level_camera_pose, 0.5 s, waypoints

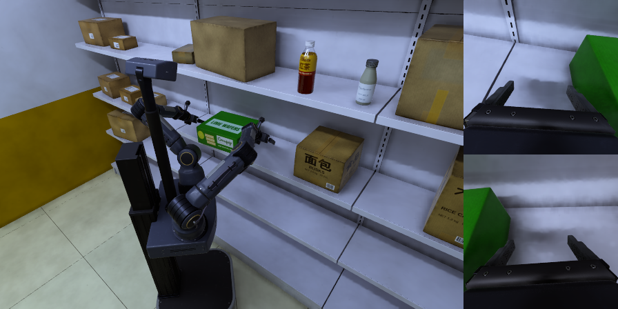R 152 861 1407, 42 66 62, 82 0 -57, 110. L -278 858 1694, 45 61 65, 82 0 -57, 110. Camera 1880, -3 56 83, 100 5 0
R538715602542566562582500443110 L430715674545561565582500443110

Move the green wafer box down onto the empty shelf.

R536723614543566562582500443110 L443722676545561565582500443110
